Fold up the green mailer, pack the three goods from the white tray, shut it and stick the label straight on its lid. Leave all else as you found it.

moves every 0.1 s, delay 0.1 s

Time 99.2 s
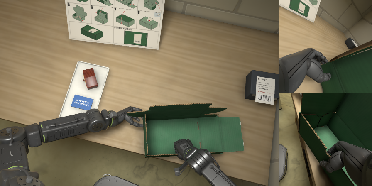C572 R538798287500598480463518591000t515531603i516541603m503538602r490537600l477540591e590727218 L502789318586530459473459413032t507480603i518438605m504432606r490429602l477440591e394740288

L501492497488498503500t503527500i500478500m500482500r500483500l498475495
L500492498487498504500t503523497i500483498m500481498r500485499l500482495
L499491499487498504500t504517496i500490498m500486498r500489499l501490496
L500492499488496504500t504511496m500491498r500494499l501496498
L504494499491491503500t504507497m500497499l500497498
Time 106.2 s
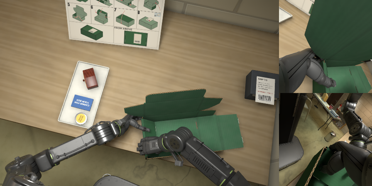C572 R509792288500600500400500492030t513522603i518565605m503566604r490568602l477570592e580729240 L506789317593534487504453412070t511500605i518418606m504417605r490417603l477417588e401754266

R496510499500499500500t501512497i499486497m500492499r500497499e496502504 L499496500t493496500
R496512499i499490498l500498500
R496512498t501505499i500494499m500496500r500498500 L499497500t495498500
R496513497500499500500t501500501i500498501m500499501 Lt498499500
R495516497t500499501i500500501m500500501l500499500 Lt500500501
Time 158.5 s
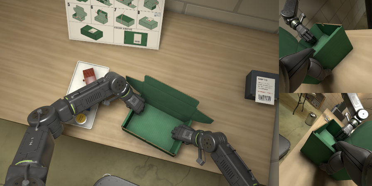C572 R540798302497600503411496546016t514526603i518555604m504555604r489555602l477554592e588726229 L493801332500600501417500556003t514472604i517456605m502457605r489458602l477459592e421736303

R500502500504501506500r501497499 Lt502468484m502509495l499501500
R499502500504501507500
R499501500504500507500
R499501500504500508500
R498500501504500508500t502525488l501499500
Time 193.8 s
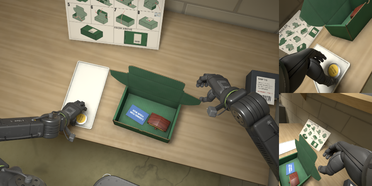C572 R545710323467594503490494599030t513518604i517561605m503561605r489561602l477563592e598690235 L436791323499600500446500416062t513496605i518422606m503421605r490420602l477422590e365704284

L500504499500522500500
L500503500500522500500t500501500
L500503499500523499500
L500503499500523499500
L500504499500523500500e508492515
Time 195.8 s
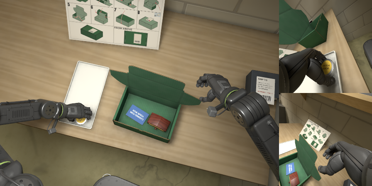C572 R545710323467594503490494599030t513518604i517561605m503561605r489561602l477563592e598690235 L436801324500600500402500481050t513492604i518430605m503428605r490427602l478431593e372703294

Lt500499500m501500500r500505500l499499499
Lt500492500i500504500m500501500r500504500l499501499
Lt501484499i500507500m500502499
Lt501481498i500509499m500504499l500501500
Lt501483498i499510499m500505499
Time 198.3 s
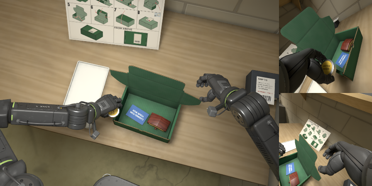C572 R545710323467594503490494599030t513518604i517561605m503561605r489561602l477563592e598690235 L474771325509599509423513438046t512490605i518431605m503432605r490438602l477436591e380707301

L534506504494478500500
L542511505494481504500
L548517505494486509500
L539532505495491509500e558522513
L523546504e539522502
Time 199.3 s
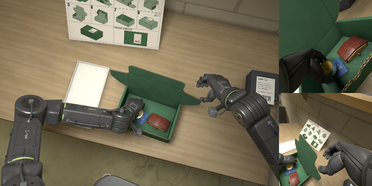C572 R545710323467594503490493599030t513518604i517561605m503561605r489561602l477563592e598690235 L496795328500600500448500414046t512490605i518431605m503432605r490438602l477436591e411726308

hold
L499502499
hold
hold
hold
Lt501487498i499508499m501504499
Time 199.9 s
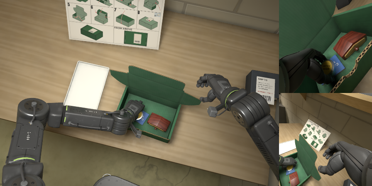C572 R545710323467594503490494599030t513518604i517561605m503561605r489561602l477563592e598690235 L496799328500600500448500414046t513490605i518431605m503432605r490438602l477436591e412728307

Lt500496500i500503500m500501500
Lt500501500i500499500m500499500r500499500
Lt500501500i500499500m500499500r500498500l500498500
Lt500501500i500498500m500498500r500497500l500497500
Lt500502500i500498500m500497500r500497500l500496500
Lt500506500i500494500m500495500r500493500l500493500
Lt500508500i500492500m500492500r500486500l500489499
Li500494500r500487500
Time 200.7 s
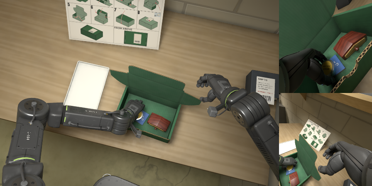C572 R545710323467594503490494599030t513518604i517561605m503561605r489561602l477563592e598690235 L496799328500600500448500414056t512495605i518426606m503427606r490432602l477430592e412728307

hold
L499496499
L499480499
L499461498
L499447497e491476512
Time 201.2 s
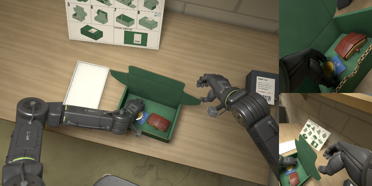C572 R545710323467594503490494599030t513518604i517561605m503561605r489561602l477563592e598690235 L496796328500600500448500414066t512501605i518422606m503422606r490421602l477423591e412728307

L497444496500501500500t500498500i500502500m500502500r500502500l500506501
L491451495499508500500t500493500i500508500m500508500r500508500l500512501
L485461493499515501500t500489500i500511500m500512500r500511500l500513501
L483472492500520501500t500489500i500511500m500512500r500511500l500506500
L484480493500522500500t500490500i500511500m500511500r500511500l500504500
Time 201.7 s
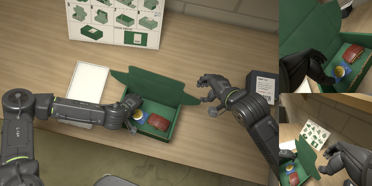C572 R545710323466594503490494599030t513518604i517561605m503561605r489561602l477563592e598690235 L493776326500600500440500420050t512493605i518430606m503430606r490430602l477435592e405718311

L486484494500523500500t500491500i500505500m500506500r500505500
L487485495500523500500t500497500i500504500m500504500r500504500
L487485495500523500500t500497500
L487485495500523500500t500497499i500504499m500502499
L487485495499523500500t501492498i500505499m500503499
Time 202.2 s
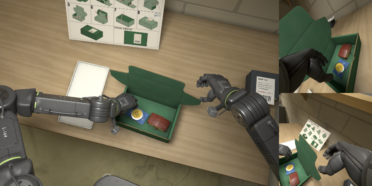C572 R545710323467594503490494599030t513518604i517561605m503561605r489561602l477563592e598690235 L487769324500600501417500445032t512484605i518439606m503439606r490438603l477437592e395709310

L488485495499522500500t500499500i499500500m501500500e486477499
L488485495499522500500i500498500m500499500e489478499
L488485495500522500500e490478499
L488485495500523500500i500499500
L488485495500523500500
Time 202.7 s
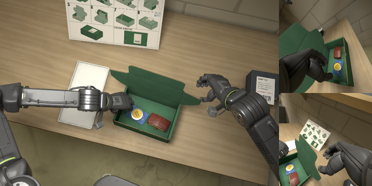C572 R545710323467594503490494599030t513518604i517561605m503561605r489561602l477563592e598690235 L482763322500600500403500475030t512482605i518439605m503440605r490438603l477437592e388699309

L488485495500523500500
L488486494500523500500
L488485494500523500500
L488484494500523500500
L485480493500523500500
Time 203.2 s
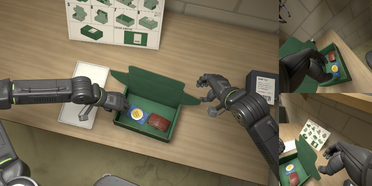C572 R545710323467594503490494599030t513518604i517561605m503561605r489561602l477563592e598690235 L477757320500600501400500509030t512482605i517439605m503439605r490438603l477437592e384694308

L482478492500521500500
L486482493499515500500
L492490495499508500500
hold
L500499499500501500500
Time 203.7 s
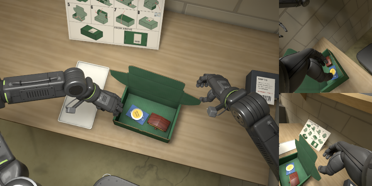C572 R545710323467594503490494599030t513518604i517561605m503561605r489561602l477563592e598690235 L471750318500600500405500532030t512482605i517439605m503439605r490438603l477437592e381691306

hold
hold
hold
B496501498
B484504494
B468509488
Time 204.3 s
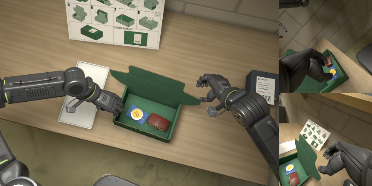C572 R545710323467594503490494599030t513518604i517561605m503561605r489561602l477563592e598690234 L472750318500600500405500532030t512482605i517439605m503439605r490438603l477437592e381691305

B459512484
B460512485
B470508489
hold
hold
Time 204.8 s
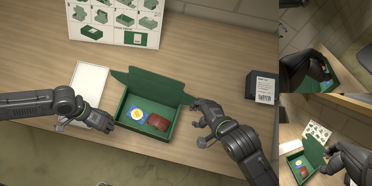C572 R537709302467594505495493600030t513518604i517561605m503561605r489561602l477563592e588690214 L464749301501600501407500537030t512482605i517439605m503439605r490438603l477437592e374691295

hold
hold
hold
hold
hold
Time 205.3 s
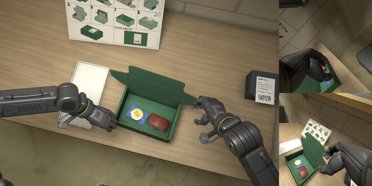C572 R540711306466594504495494600030t513518604i517561605m503561605r489561602l477563592e587690214 L466750304500600500407500537030t512482605i517439605m503439605r490438603l477437592e374691295

hold
hold
L501501501
hold
hold
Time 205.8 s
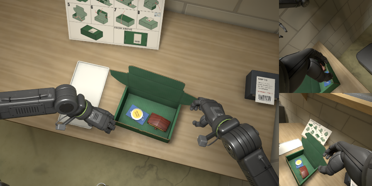C572 R539710305467594504495494600030t513518604i517561605m503561605r489561602l477563592e587690214 L465750304500600500407500537030t512482605i517439605m503439605r490438603l477437592e374691295

hold
R499502499 L500501499
R500507500e499508502 L500507500e502508501
R500515500e500515501 L500515500e501515501
R500523499e500523501 L500523499e501523501
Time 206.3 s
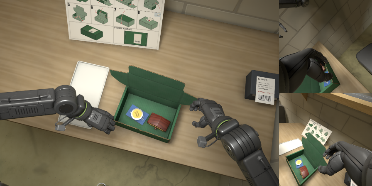C572 R539711304467594504495493600030t513518604i517561605m503561605r489561602l477563592e587691214 L465751303500600500407500537030t512482605i517439605m503439605r490438603l477437592e374692295

R500530498e500529500 L500529499e501528501
R500533498e500531500 L500533498e502531501
R500531499e500530501 L500531499e502530501
R499529499e499530501 L500529499e501530501
R499526499e499528502 L500527499e501528501
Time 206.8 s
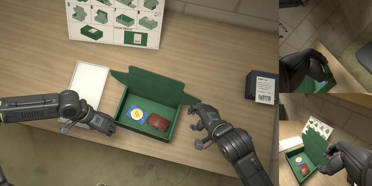C572 R539723304467594504495494600030t513518604i517561605m503561605r489561602l477563592e587702213 L465763303500600500407500537030t512482605i517439605m503439605r490438603l477437592e375703295

R499527499e499528501 L499527499e501528501
R500526499e500527501 L499527499e501527501
R500527499e500528501 L499526499e501528500
R500525499e500527501 L500525499e501527501
R499524499e500527501 L500524499e501527501
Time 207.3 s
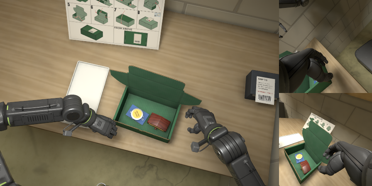C572 R539735304467594504495494600030t513518604i517561605m503561605r489561602l477563592e587714213 L465775303500600500407500537030t512482605i517439605m503439605r490438603l477437592e374715295

R499520498e499525502 L500520499e500525501
R499513498e499518502 L500513499e501518501
hold
hold
R500500499
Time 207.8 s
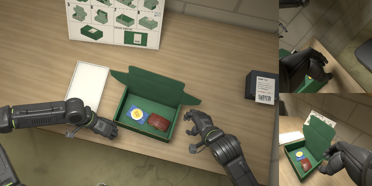C572 R539743304467594504495494600030t513518604i517561605m503561605r489561602l477563592e587723214 L465782303500600500407500537030t512482605i517439605m503439605r490438603l477437592e374724295

hold
hold
R490490512500503501500 L503490512
R479479525499506502500 L508481525
R470470534499510503500 L513477538
R468467536498513503500 L516482543
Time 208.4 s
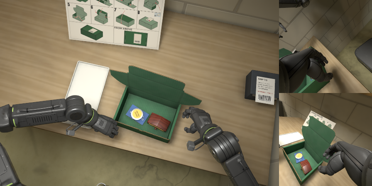C572 R536740308466594505498494600030t513518604i517561605m503561605r489561602l477563592e586722218 L466780306500600500407500537030t512482605i517439605m503439605r490438603l477437592e376723296

R467466535499514504500 L519490545
R468466534499515504500 L521498544
R468469536499515504500e468476541 L521507544501499500500e536504516
R469474539499515504500e465471538 L519513541
R471484544499514504500e462472536 L512511529
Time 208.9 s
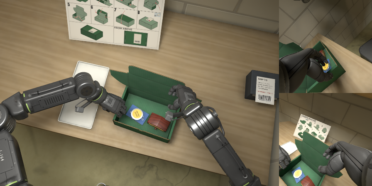C572 R523726324462592509518498598030t513518604i517561605m503561605r489561602l477563592e575713237 L474776326500600499407500537030t512482605i517439605m503439605r490438603l477437592e388724303

R476493545499512503500e461480533 L506507514
R484499533500508502500
hold
hold
hold
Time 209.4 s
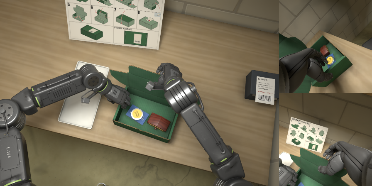C572 R513722339460591513532501595030t513518604i517561605m503561605r489561602l477563592e561705249 L477779333500600500407500536030t512482605i517439605m503439605r490438603l477437592e394725305

hold
hold
R500510499 L500512499t500496500i500504500m500504500r500505500l500504500
R500520499500501500500 L500525499t501491499m500501500
R500528499 L500536499t500498500i500501500m500501500r500502500l500502500
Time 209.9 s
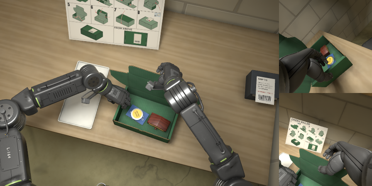C572 R513723340460591514532500595030t513518604i517561605m503561605r489561602l477563592e561706249 L477780333500600500407500536029t512482605i517440605m503440605r490439603l477438592e394725305

R500534499 L500539500t500495499i500502500m500501500r500501500l500501500
R501532500m499506504r499503502 L501540502t501487496i500507498m500505499
R504525502m499513508 L503539502t500498500i500504500m500504500r500504500l500503500
Rm500503501 L502529500t500500501i500503500m500504500r500504500l500504500e508512500
Rr500499500 L500519496t500503501i500499500m500499500r500505500l500505500e506507500
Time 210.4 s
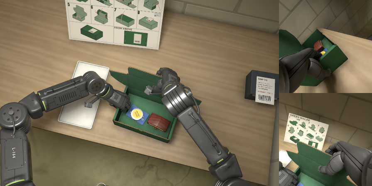C572 R513733341460591514533500594030t513518604i517561605m503561605r489562603l477563592e562711249 L477796334500600500407500536011t513469602i517446604m503445604r490443603l477441592e397734305

L499513496t501490497i500505499m500502500r500502500l500502500
Rm500499500 L500512498t502479491i500511496m500505498
L500512499t502479491i500511496m500507498
Rt500505500i500496500m500495500r500494499l500495500 Lt501485494i500507498m500504499r500504500l500504500
Rm500495500 Lt501488496i499505499m500501500
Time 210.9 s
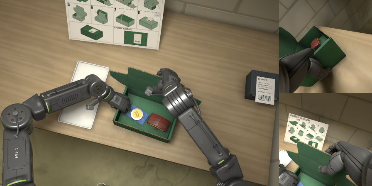C572 R513733339460591514533500594030t513518604i517561605m504561605r489561603l477563592e563711249 L478801334501600501407500536006t514468602i518450604m503448604r490447603l477445592e399735305

Ri500495500m500494500r500494500l500495500 Lt501490496i499504499
Rt500504500i500495500m500495500r500495500l500495500 Lt500493497i500502499m500499500
Rt500503500i500495500m500495500r500495500l500495500 Lt500496499i500501500m500498501r500501499
Rt500503500i500495500m500494500r500494500l500495500 L499510498t499499500i500499500
Rt500504500i500495500m500494500r500494500l500495500 Lm500498501
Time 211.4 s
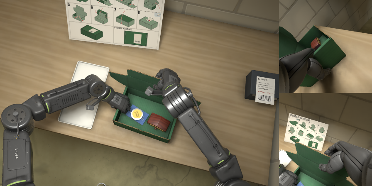C572 R513733339460591514533500594016t513524604i517554605m504553606r489553602l477555592e563711249 L478801334501600501407500536006t514468603i518450604m503449604r490450603l476449592e399735305

Rt500504500i500495500m500494500r500494500l500495500 Lt499499500i500499500
Rt500504500i500495500m500494499r500494500l500494500 Li500500501m501500500l501501500
Rt500504500i500495500m500494499r501494500l500494500 Lt500497500m500501500
Rt500504500i500495500l500495500 Li500501500
Rt500505500i500495500m500497500r500498499 Lt500498500
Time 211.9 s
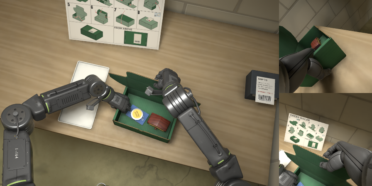C572 R513733340460591514533500594003t513530604i517546606m503545605r489545603l477547592e563711249 L478801334501600501407501536009t513470603i517449605m504448605r490451602l476450592e399735305

Rt500507498i500497499m500499499r500497499l500496500 Lt500499500
Rt502518492i499492495m500496497r500496498 Lt499500500i500499500
R499500498504500499500t504528485i499487492m501492495r501495498
R498501495511500496500t504530483i499486492r501494497l501497499 Lt499501500m500499500
R497502491517500494500t504529484m501491495l502497499
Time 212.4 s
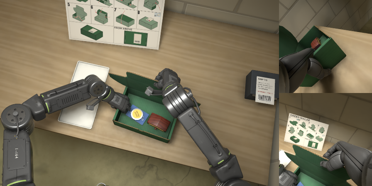C572 R513733340460591515533499594000t513532604i517542604m503543605r489544603l476543592e563711248 L478801334501600501407501536009t513470604i517449605m503448605r490451602l476451592e399735305

R497503489520500493500i499486493
R496505489521500493500m499491496e516510485 Lt500502500r500496500l501497500
R496507489521501493500t503528485l501497499 Ll501495500
R496509490521501493500i499484492
R497512491521501493500 Lt500502501i500499501
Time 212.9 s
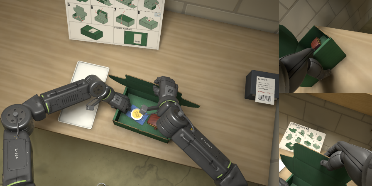C572 R512734336469586540531469590000t514534603i517543605m504543605r489543602l477542592e570715243 L478801333501600501407501536012t513472604i517449605m503447605r490448602l476448592e398736305

R497515492521500493500
R497519494521500493500 Lt500501500
R498522496521501493500
R499525498520501493500
R500527501520501493500e497539493
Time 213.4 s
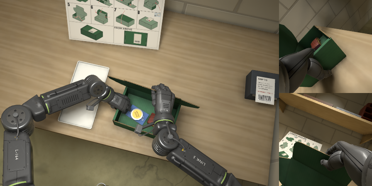C572 R511735332478572566526439575000t515535603i518545605m503543605r489542602l477543592e573726238 L478801333501600501407501536014t513474605i517448606m503447605r490447602l476446592e399736305

R500530503520501493500e494540493
R501531505520501493500e492540493
R501530505520501494500e490541493
R501527504521501494500t503529484i498486493r502494497e489539493
R502527505521501494500
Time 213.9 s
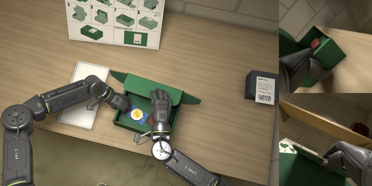C572 R510742332485550586517416552000t513532604i518542604m503545606r488545603l477543593e572741235 L478801333501600501407501536014t513474604i517448606m503447605r490447602l476446592e399736305

R499525505516501495500t502516493i499493497m501494497r501496499l500498499
R495519504509500498500t501500500i499500500m500499500r500499500l500499500
R491514503t500499500i500501500m500499500r499500500l500500499
R488509502t501499500i500501500m500500499l500501500
R485507503t501500500i500502500m500500499r500500499l500502500
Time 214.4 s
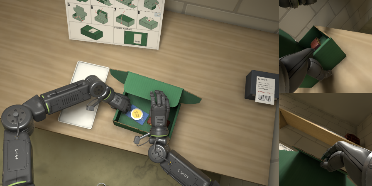C572 R510748333489529595510405530004t512529604i518544605m502548607r488549604l476546593e568751234 L478801333501600501407501536014t513474604i517448606m503447605r490447602l477446592e399736305

R484505502
R487507503498500501500t502497500i500506500m500504499r501502498l503502499
R493511503497500501500t501496499i500507499m501504498r501503498l502509498
R498515505496500501500t501495500i499507500m501504498r501504498l502509498
R500516505496500502500t500495500i499507500m501505498r501504498l502508498
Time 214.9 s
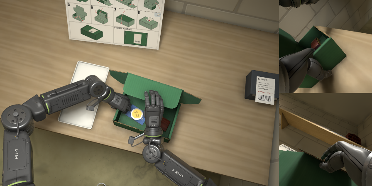C572 R505749333488530595511406531010t513527604i518548605m502552606r488553603l477550593e565753235 L478801333501600501407501536014t513474604i517448606m503447605r490447602l477446592e399736305

R501517506495500502500t500496500i500506500m501504498r502503498l500506499
R501516507495500502500t499495500i500506500m501504498r502503498l499505500e497500503
R502514507495500502500m501502499r502500499
Rr501497499
Rt500499500m500498500r500496500
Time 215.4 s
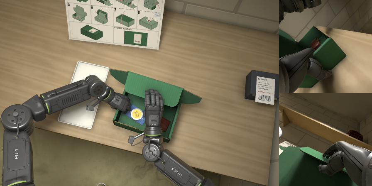C572 R505755334487535593513408536029t513520604i518559605m504564604r490566601l477562591e564754236 L478801333501600501407501536014t513474604i517448606m503447605r490447602l477446592e399736305

R500504502m500497500r500495500
Rr500494500
Rm500496500r500493500
Rm499495501r500492500
R501504503498501500500t500497501i500503501m499499501r499493500l500503500
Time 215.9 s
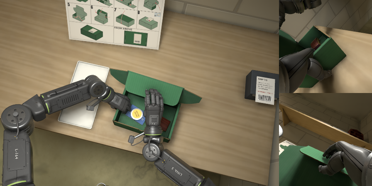C572 R505756335487536592514408538030t513519604i518559605m504563604r491566602l477562591e564754236 L478801333501600501407501536014t513474604i517448606m503447605r490447602l477446592e399736305

R501507505496501501500t500497500
R502508505t500498500r499494499l500502500
R502508504496500501500i500501500m500501500
R500499497496500501500t500499500i500501500m500502500r499495499l500501500
R495484485493500503500
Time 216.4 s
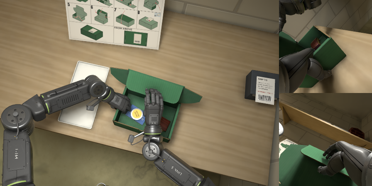C572 R505758335487538591514410540033t512516604i518562606m503562605r490564602l477565591e564754236 L478801333501600501407501536014t513474604i517448606m503447605r490447602l477446592e399736305

R493467476490501504500e515480498
R494454475488500505500e517469502
R498453474489500504500 L498508500t500505500i500495499m500495500r500495500l500494500
R503459465492500502500r500502500 L497505500t500508500i500492499m500492500r500492500l500491500
R511470457r500504501 L497501500i500493500
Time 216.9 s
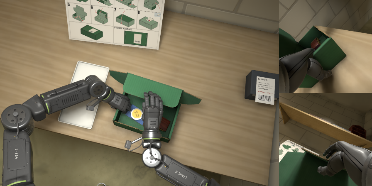C572 R503745327485549586519416551035t512515604i518563606m503563605r489560601l477566591e569746236 L478801333501600501407501536016t512475604i517447605m503446605r490446602l477445592e399736305

R524478454e530484465 L497498500
R536485459e534484454 L497486500t500501500m500500501r500499500l501500500
R547490466e534483445 L498466500t500499500r500501500
R549495480498500501500t500501500i500498500m500499500r500497500l500496500e529482448 L498446499t500499500m500501500r500501500l500501500
R546500500492499504500t501508499i500494499m500497499 L496435497i500501500
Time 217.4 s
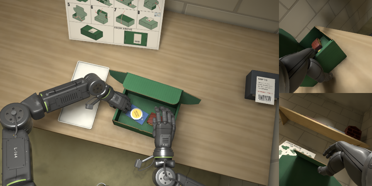C572 R514735310485552584519418555035t512515604i518563606m503563605r489564602l477566591e581738221 L477797334500600500407500536029t512482604i518440605m503440606r490439602l477438592e397733305

R537502515485499508500t500502500i500497500m500498500l500498500 L487437494
R527502520481499510500t500506499i500496499m500498499l500499500 L471447491
R518499517479499511500t501514497i500492498m500496499 L462457493498497499500e465481487
R512498511479498511500t500499500i500501500m500499500 L465464500496491498500e469484487
R509498508478498512500 L476469507493484497500
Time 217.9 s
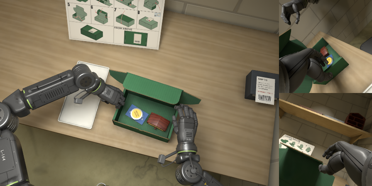C572 R529736314477566572526433570022t513523603i518556605m503560604r489561602l477562591e587729213 L470773332500600500406500535028t512481604i517441605m503441605r490440602l477438592e387723302

R510499507478498512500m500501501 L487475510492480497500
R511501508478498512500 L494480510491479496500
R513503509478498511500e497475508 L497482509492479496500e494499497
R517506511478499511500 L499483509492478495500e492496496
R522508515478499511500 L500482509492478496500
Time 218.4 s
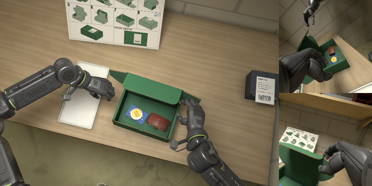C572 R533737317463580547532464588028t513519604i518560605m503560605r489561602l477562591e587718215 L464762335507599491401508509028t512481604i517441605m503441605r490440602l477438592e379719298

R529512521480499510500 L501483509492478496500
R538518528484498509500 L502483509492479496500
R537519527489499507500 L503483510493479495500
R525513518 L504483510493478495500
L505484509493478495500
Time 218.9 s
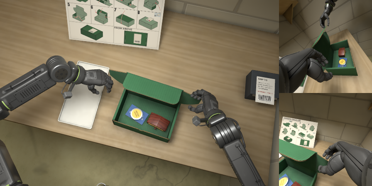C572 R544742325451584524533492594028t513519604i518560605m503560605r489561602l477562591e584715222 L464756339516597483403512479028t512481604i517441605m503441605r490440602l477438592e376717297

L505484508492478496500
L505484508492479496500
R500500498 L506486509492479496500
L507487510492479495500e501491500
L507489510492478495500
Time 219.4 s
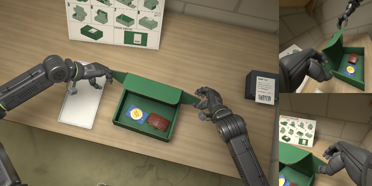C572 R548744328450584522533496594028t513519604i518560605m503560605r489561602l477562591e583715223 L467748344530593479418514445028t512481604i517441605m503441605r490440602l477438592e375715296

L507489510493478495500
L506491509493478496500
L506492509493478496500
L506494508492478496500
L507497510492479496500
